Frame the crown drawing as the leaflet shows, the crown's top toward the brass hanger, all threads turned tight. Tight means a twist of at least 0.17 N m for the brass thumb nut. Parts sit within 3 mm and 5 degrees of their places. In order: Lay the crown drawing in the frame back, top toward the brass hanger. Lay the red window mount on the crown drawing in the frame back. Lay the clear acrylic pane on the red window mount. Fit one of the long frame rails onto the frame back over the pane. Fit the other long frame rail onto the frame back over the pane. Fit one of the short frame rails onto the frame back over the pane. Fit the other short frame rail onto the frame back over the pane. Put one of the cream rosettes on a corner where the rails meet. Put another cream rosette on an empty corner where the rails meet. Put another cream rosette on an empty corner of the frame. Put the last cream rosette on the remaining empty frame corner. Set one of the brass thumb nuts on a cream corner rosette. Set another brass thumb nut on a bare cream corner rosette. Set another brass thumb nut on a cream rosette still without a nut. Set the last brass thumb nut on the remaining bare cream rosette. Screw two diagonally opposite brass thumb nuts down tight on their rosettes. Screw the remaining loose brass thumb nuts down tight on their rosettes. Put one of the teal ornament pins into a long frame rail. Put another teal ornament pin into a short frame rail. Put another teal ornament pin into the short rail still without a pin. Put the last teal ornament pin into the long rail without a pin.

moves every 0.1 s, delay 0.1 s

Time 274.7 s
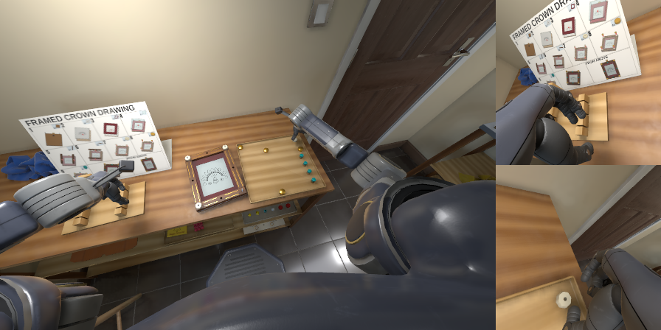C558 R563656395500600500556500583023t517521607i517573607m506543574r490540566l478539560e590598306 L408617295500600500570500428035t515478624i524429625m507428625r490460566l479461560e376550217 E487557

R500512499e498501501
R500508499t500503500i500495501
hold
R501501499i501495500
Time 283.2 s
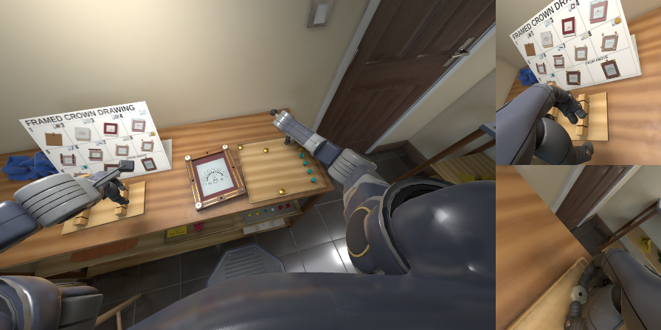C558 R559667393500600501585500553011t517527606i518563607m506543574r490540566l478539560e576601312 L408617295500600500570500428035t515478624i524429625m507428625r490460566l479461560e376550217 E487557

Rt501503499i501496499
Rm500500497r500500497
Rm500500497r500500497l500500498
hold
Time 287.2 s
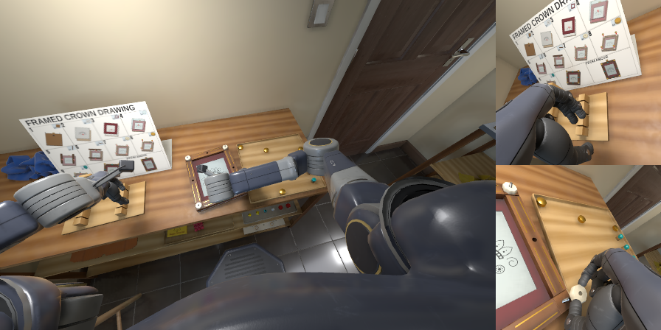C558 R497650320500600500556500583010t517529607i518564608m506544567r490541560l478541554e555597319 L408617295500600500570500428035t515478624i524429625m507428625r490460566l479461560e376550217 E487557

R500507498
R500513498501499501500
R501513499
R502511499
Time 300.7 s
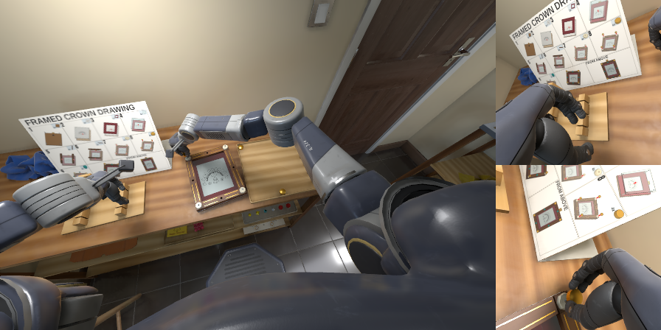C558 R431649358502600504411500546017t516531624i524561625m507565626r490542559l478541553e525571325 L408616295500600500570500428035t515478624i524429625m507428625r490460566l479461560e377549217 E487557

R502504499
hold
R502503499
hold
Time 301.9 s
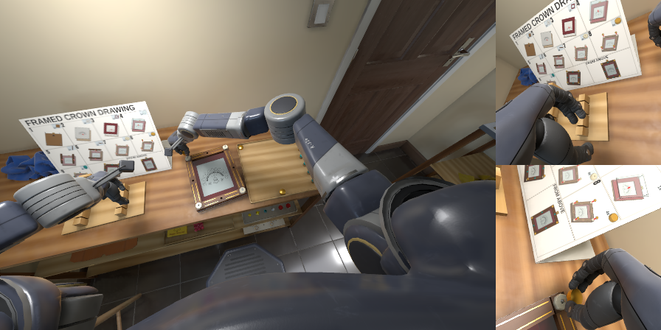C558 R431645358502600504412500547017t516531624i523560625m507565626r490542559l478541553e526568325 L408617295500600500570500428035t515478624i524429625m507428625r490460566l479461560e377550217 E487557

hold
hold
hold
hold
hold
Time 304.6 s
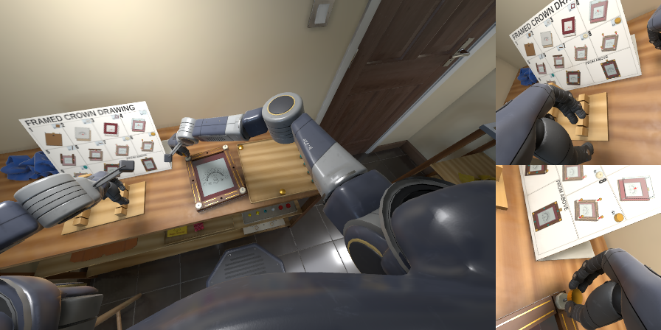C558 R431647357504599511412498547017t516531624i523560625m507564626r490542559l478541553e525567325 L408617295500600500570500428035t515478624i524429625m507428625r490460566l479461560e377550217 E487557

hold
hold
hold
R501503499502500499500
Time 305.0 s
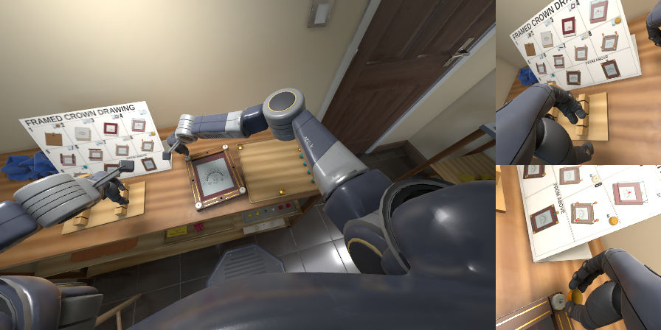C558 R431645357504599511412498547017t516531624i523560625m507565626r490542559l478541553e525566325 L408617295500600500570500428035t515478624i524429625m507428625r490460566l479461560e377549217 E487557

R501508498504500498500
R501509498505500498500
R501509498504500499500
R501508498
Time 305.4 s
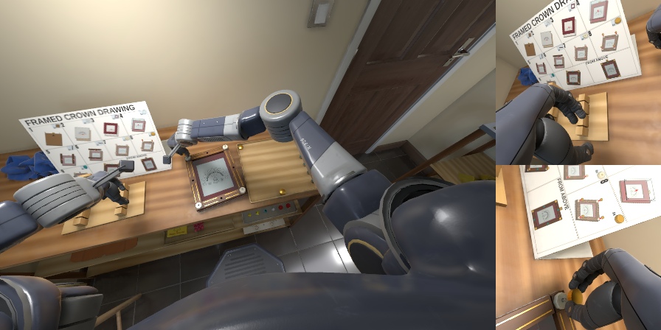C558 R431647357506599515412498547017t516531624i523560625m507565626r490542559l478541553e523566324 L408617295500600500570500428035t515478624i524429625m507428625r490460566l479461560e377550217 E487557

R502507499501500500500
R502505500
R501504499
R501504499
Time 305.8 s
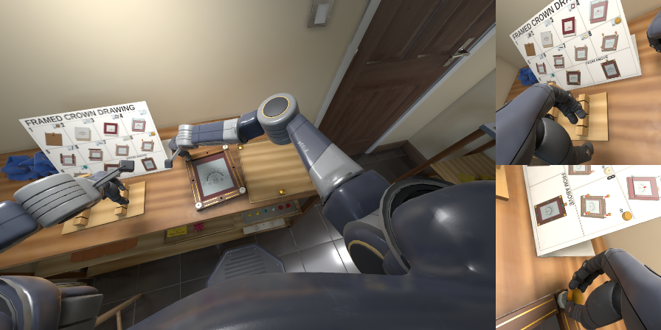C558 R431650358506598517412497547017t516531624i523560625m507564626r490542559l478541553e522568324 L408616295500600500570500428035t515478624i524429625m507428625r490460566l479461560e377550217 E487557

hold
hold
hold
R502497499
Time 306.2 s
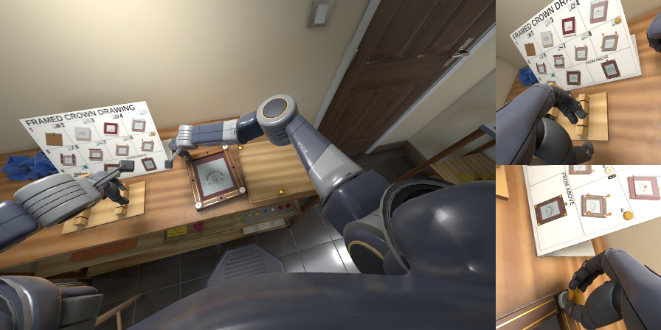C558 R431651358506598518412497547017t516530624i523560625m507564625r490542559l478541553e521568324 L408617296500600500570500428035t515478624i524429625m507428625r490460566l479461560e377550217 E487557

R502492498
R502488499e500491502
R501485499500500500500
R502488499
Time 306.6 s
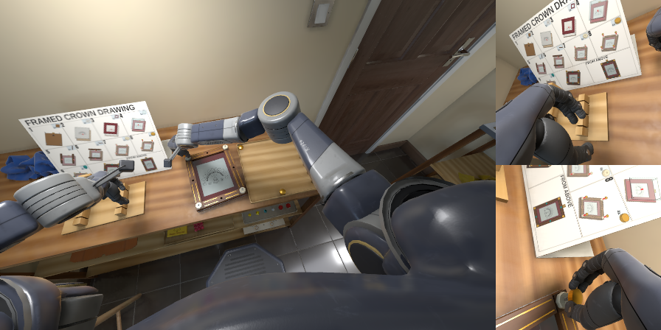C558 R431648357506598517412498547017t516530624i523560625m507564626r490542559l478541553e522566324 L408617295500600500569500428035t515478624i524429625m507428625r490460566l479461560e377550217 E487557

R501492499
R501496499
hold
hold
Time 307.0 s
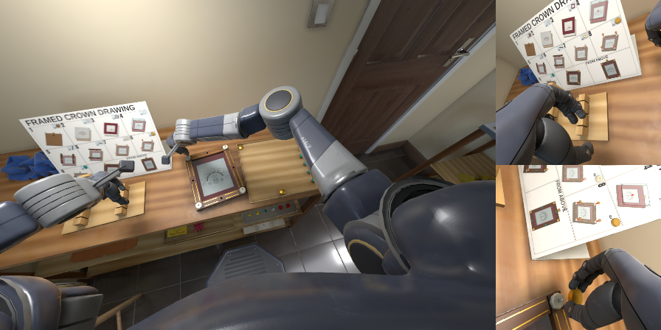C558 R431645357507598517412498547017t516530624i523560625m507564626r490542559l478541553e523564325 L408617295500600500570500428035t515478624i524429625m507428625r490460566l479461560e377550217 E487557

R501503498503500500500
R501508498505499500500
R501510497505499500500
R502509498504500500500
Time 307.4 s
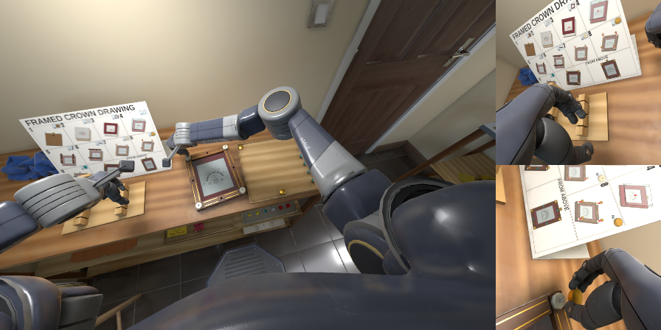C558 R431647357506598521411496546017t516530624i523560625m507564626r490542559l478541553e522564324 L408617295500600500570500428035t515478624i524429625m507428625r490460566l479461560e377550217 E487557

R501507499
R501507499
R501506499
R501504499
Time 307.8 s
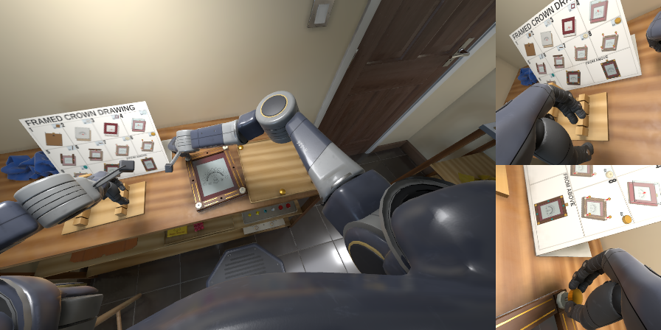C558 R431651357507597524411494546017t516530624i523560625m507564626r490542559l478541553e521567324 L408617295500600500570500428035t515478624i524429625m507428625r490460566l479461560e377550217 E487557

hold
R502503499
R502503499500500500500
hold
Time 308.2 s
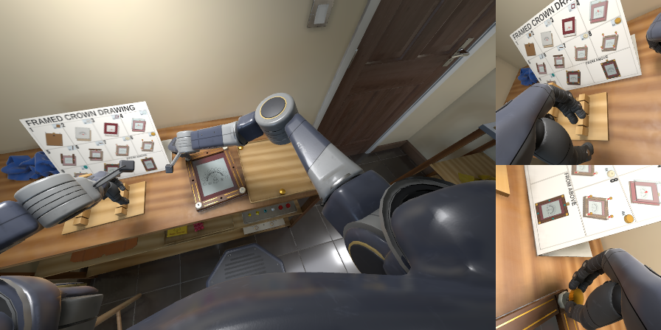C558 R431651358506597524411494546017t516530624i523560625m507564625r490542559l478541553e521567324 L408617296500600500570500428035t515478624i524429625m507428625r490460566l479461560e377550217 E487557

hold
R502494499e499495501
R503486499e502487502
R509482501e509485505
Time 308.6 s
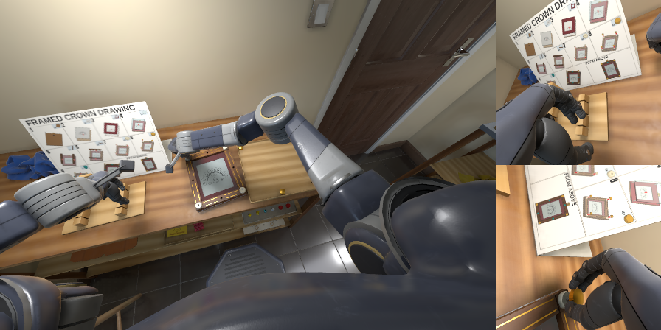C558 R431650357506597524411494546017t516530624i523560625m507564625r490542559l478541553e521566324 L408617296500600500570500428035t515478624i524429625m507428625r490460566l479461560e377550217 E487557

R518483502
R532490504
R542495506
R549499507e542492510
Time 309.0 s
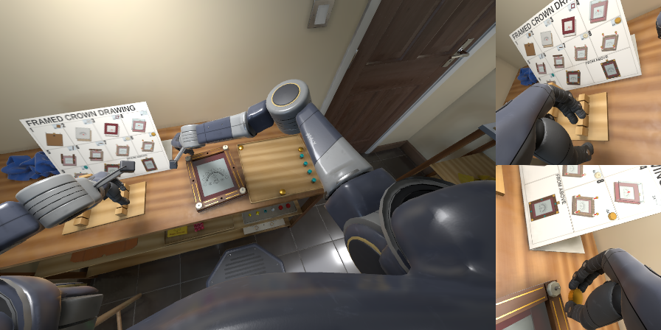C558 R436645358506597525411494546017t516530624i523560625m507564626r490542559l478541553e529561327 L408617295500600500569500428035t515478624i524429625m507428625r490460566l479461560e377550217 E487557

R551499507500500501500e543489508
R551499507
R551499507
R551500508e543492498
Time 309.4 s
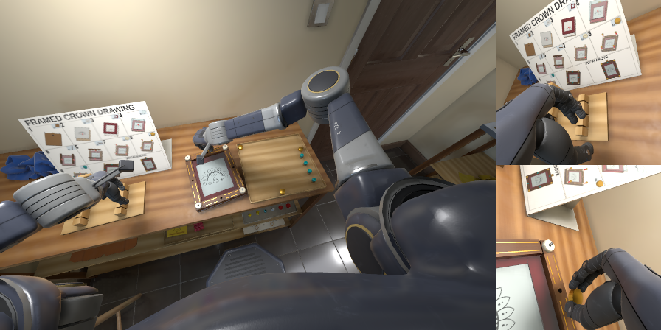C558 R459644362505597525412493546017t516530624i523560625m507564626r490542559l478541553e548557331 L408616295500600500570500428035t515478624i524429625m507428625r490460566l479461560e377549216 E487557

R552501508e539492496
R551501508500500500500e539491493
R551502507e538493491
R551506507e534496490
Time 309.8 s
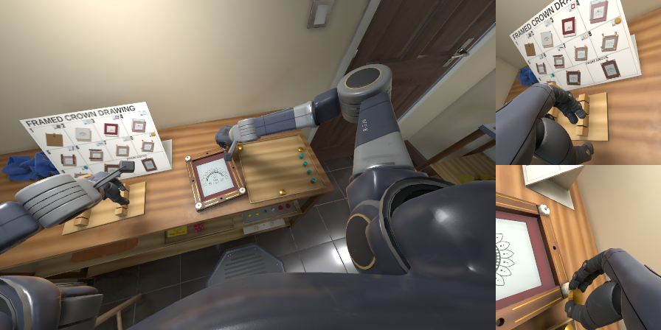C558 R481644367505597525411493546017t516530624i523560625m507564626r490542559l478541553e567554329 L408617295500600500570500428035t515478624i524429625m507428625r490460566l479461560e376550217 E487557

R549509507e531498489
R543515506500500500500e525503490
R536518505e518505492
R525521503e512512495
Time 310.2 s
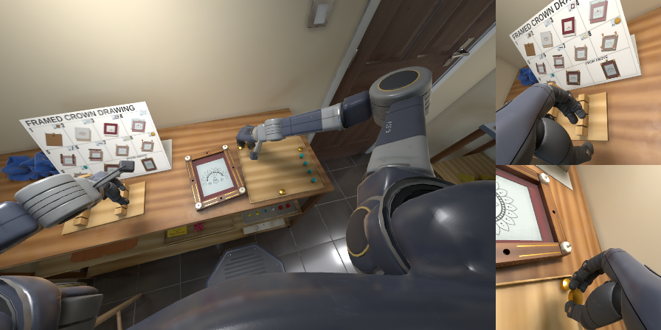C558 R502649370505597525411492546017t516530624i523560625m507564626r490542559l478541553e582554325 L408617295500600500570500428035t515478624i524429625m507428625r490460566l479461560e376550217 E487557

R514521501e506518497
R506516500e503515498
R502511500e499511500
R500509500e497509501
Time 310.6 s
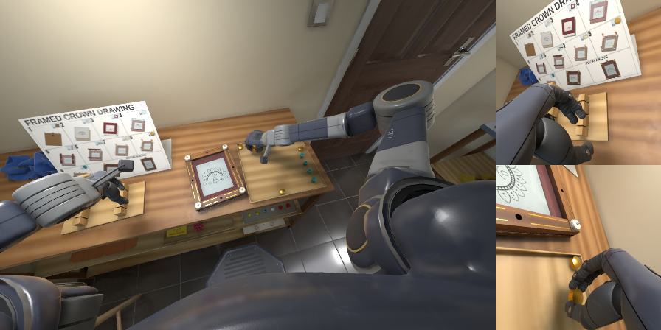C558 R509657372505597525411493546017t516530624i523560625m507564626r490542559l478541553e586560323 L408616295500600500570500428035t515478624i524429625m507428625r490460566l479461560e376549217 E487557

R500509499e497509501
R500507499e500508499
R500505499e500507499
R501503499e499503500
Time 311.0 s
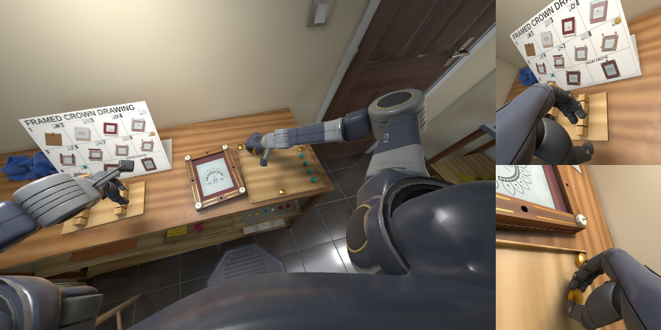C558 R509661372505597525411493546017t516530624i523560625m507564626r490542559l478541553e586564323 L408616295500600500570500428035t515478624i524429625m507428625r490460566l479461560e376549217 E487557

Re498501501
hold
hold
Rt500504499m499495498
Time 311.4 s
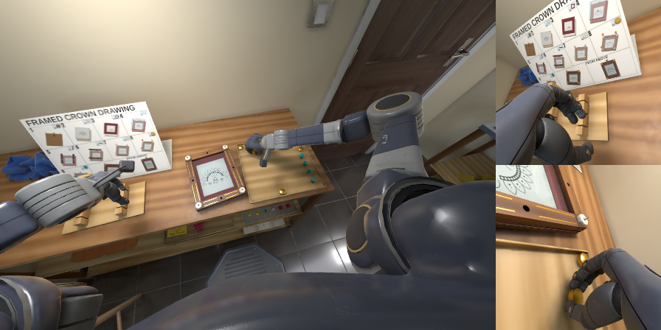C558 R509662372505597525412493546017t516531624i523560625m507565626r490542559l478541553e585565323 L408617296500600500570500428035t515478624i524429625m507428625r490460566l479461560e376550217 E487557

Rt500501500m500498500
Rt500499500i500501500m500501500
Rt500498500i500503500m501502500
Rt500496500i500504500m500503499
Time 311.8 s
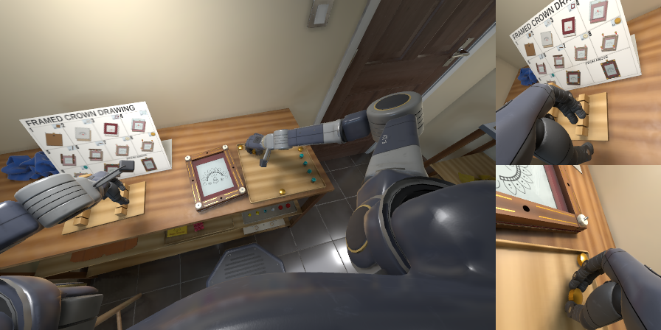C558 R509662372505597525411493546018t515530624i524561625m507566626r490542559l478541553e585565323 L408617296500600500570500428035t515478624i524429625m507428625r490460566l479461560e376550217 E487557

Rt500495500i500505500m500504499
Rt500489500i500509500m500507499r500499503l500500502
Rt500487501m500505500r500498503l500500503
Rt500487501r500497504l501498505
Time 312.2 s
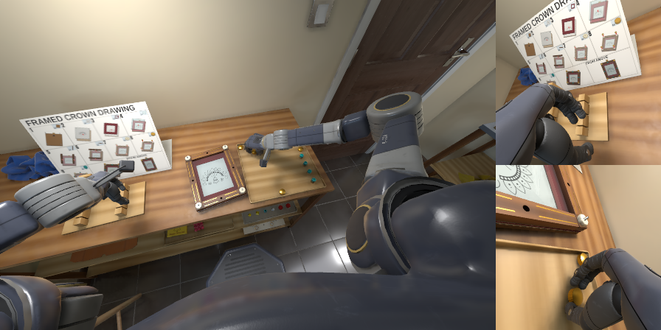C558 R509662372505597525411493546029t515527623i524569625m507572625r490541560l478541554e585565323 L408617295500600500570500428035t515478624i524429625m507428625r490460566l479461560e376550217 E487557

Rt500489501i500503501r500499503l501498503
Rt501491501l501499503
Rr500500502e504507497
Rr500500502e509514493
